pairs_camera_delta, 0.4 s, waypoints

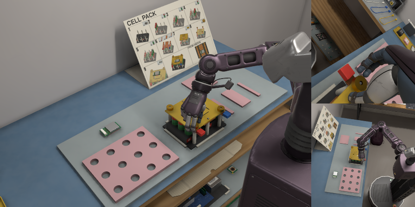R 131 70 1056, 4 76 65, -55 56 -62, 35, tips 12 16 105, 20 63 105, 6 63 106, -8 34 56, -18 33 50. Base. Camera 1708, -4 -76 -65

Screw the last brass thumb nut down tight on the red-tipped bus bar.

position x=+0 y=+1 z=+1 rotation rx=+0.0 ry=+0.1 rz=+0.0 grip=-1 thumb thumb_x=+0 thumb_y=+0 thumb_z=+0 index index_x=+0 index_y=+1 index_z=+0 middle middle_x=+0 middle_y=+0 middle_z=+0 little little_x=+0 little_y=+0 little_z=+0 | base forward=+0 left=+0 turn_left=+0.0
